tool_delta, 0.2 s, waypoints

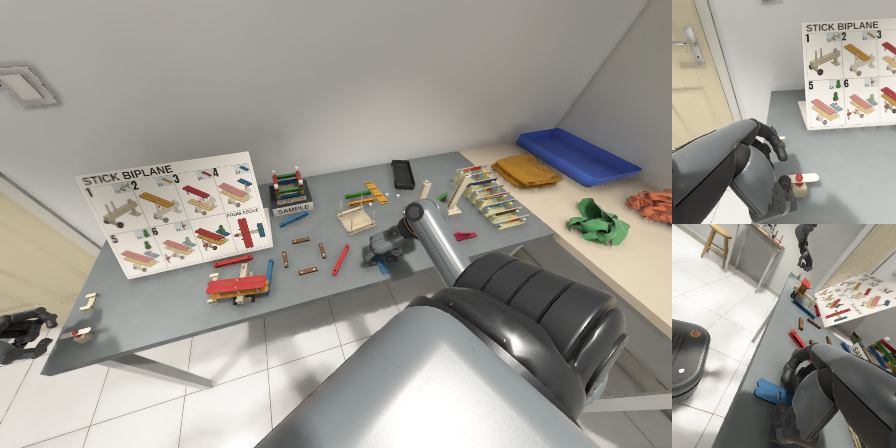R 139 604 376, 1 100 0, -100 1 -6, 15, tips 17 24 107, 26 68 109, 6 44 75, -13 40 66. L -641 546 149, 47 84 28, 51 0 -86, 9, tips 17 -28 108, 26 -64 109, 6 -43 75, -13 -40 67. Base. Camera 609, 0 75 66, 100 0 0

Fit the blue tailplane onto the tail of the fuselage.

R500500505500500500501t500500500i500500500m500500500r500500500 L500500500500500500499t500500500i500500500m500500500r500500500 B500500500
